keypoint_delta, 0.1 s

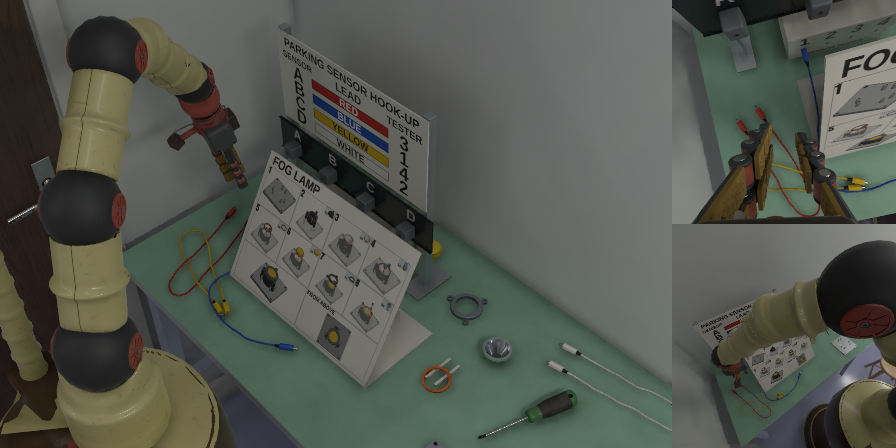R -265 1291 1506, 18 97 15, 50 4 -87, 26. Camera 1496, -3 69 72, 100 4 0

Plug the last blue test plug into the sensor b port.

R493497431488489528475504523
